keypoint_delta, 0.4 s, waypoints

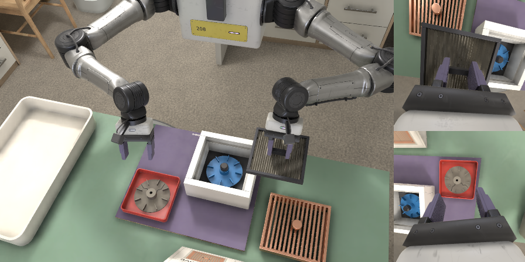R -242 874 563, -3 87 -50, -100 0 6, 66. L 161 887 561, -13 90 -43, -96 0 28, 39. Base. Camera 1062, -7 81 59, 100 8 0

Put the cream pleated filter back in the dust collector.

R500499500500500500500501500 L400513498539500489464500511 B500500500
